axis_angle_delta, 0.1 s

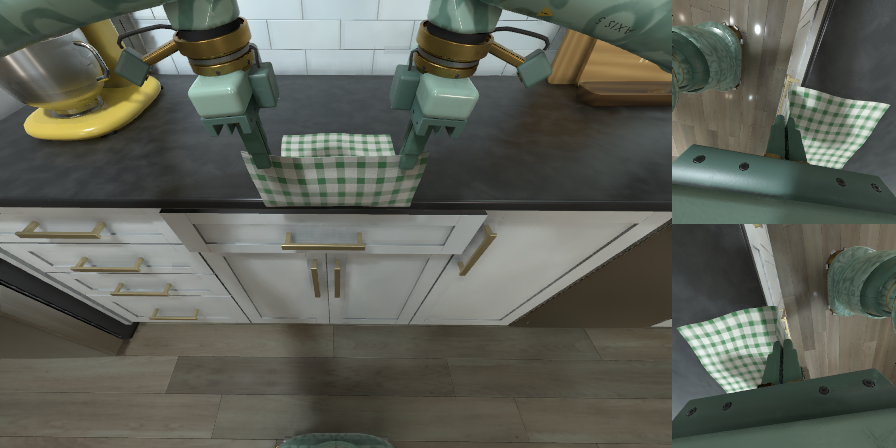R 496 -102 289, 6 8 -99, -100 0 -6, 2. L 495 103 291, 6 -9 -99, 100 0 6, 2. Base. Head 0 50. Camera 193 0 505, 64 0 -77, 0 -100 0

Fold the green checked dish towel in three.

right position: 1.3 -0.1 -0.4; rotation: 0.00 1.00 0.00 2.5; gripper: 0.0
left position: 1.3 0.0 -0.4; rotation: 0.00 1.00 0.00 2.5; gripper: 0.0
base: 0.0 0.0 0.0
